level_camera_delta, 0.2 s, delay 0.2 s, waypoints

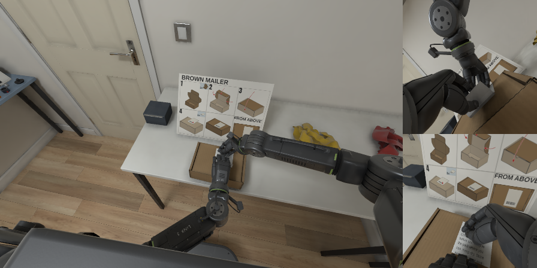R 83 589 365, -62 77 -12, 24 34 91, 0, tips 11 40 101, 20 41 104, 3 41 106, -9 42 98, -22 41 91. L 85 581 307, 3 67 74, -19 73 -65, 12, tips 13 -27 104, 18 -52 105, 3 -52 105, -11 -53 102, -23 -55 92. Base. Head 8 52. Camera 682, 0 79 61, 100 0 0

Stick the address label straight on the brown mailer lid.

R500507497500501500500t496498500i500500500m501499499r499507504l499502500 L496500482500500500504t501502500i500499500m500498500r500499500l500500500 B500500500 E502499
